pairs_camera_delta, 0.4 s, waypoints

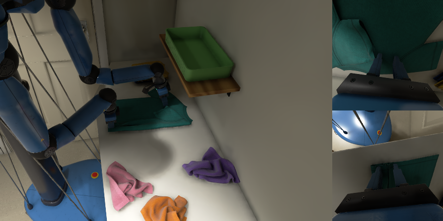R -277 59 1249, -13 53 84, -27 -83 48, 33. L -10 -51 1395, 16 66 73, -29 -68 68, 33. Base. Camera 1759, 7 -71 -70

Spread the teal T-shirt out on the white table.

R: position x=-1 y=-3 z=+3 rotation rx=+1.5 ry=-0.3 rz=+0.4 | L: position x=-1 y=-4 z=+3 rotation rx=+0.1 ry=+0.0 rz=+0.0 | base forward=+0 left=+0 turn_left=+0.0
